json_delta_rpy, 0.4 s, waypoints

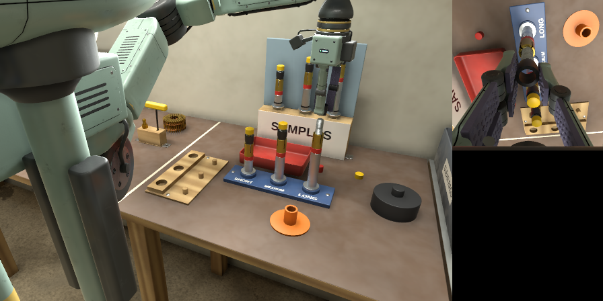R 630 -276 999, 0 0 -100, -99 12 0, 21. Base. Camera -61 -374 1236, 80 38 -47, 43 -90 -1

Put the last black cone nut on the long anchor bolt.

{"arm": {"position": {"x": -0.3, "y": 1.3, "z": -32.5}, "grip": 0.00}, "base": {"forward": -0.2, "left": -0.1, "turn_left": 0.0}}
